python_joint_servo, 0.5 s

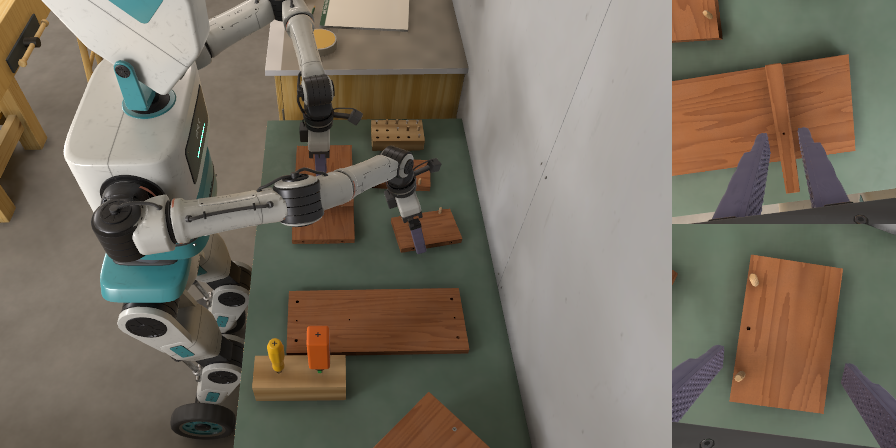R joints 91 -9 -124 44 -74 57 -138, 619 34 32, 24 5 -97, 18 -98 0, 127. L joints 104 36 -104 116 -83 80 78, 388 122 142, 1 0 -100, -1 -100 0, 32. Torso joints 367. Base. Camera 420 -864 1180, 0 62 -78, 100 -1 -1
right.servo_j([1.589, -0.161, -2.159, 0.770, -1.287, 0.989, -2.403])
right.gripper.move(0.127)
left.servo_j([1.811, 0.628, -1.813, 2.027, -1.446, 1.396, 1.355])
left.gripper.move(0.032)
torso.move(0.367)
base.move(0.000, 0.000, 0.000)

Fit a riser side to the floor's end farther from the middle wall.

right.servo_j([1.551, -0.174, -2.167, 0.735, -1.297, 0.973, -2.412])
